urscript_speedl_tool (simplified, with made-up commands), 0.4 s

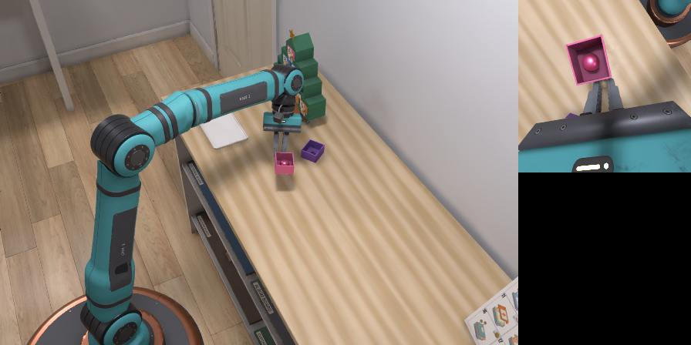R 26 1213 1271, -9 90 -42, -99 -10 0, 12. Base. Camera 1322, -2 71 70, 100 3 0

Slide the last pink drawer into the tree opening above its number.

speedl(in_tool([-0.078, 0.004, -0.051, 0.38, 0.13, -0.83]), a=5)
rq_move(255)
set_base([0.000, 0.000, 0.000])
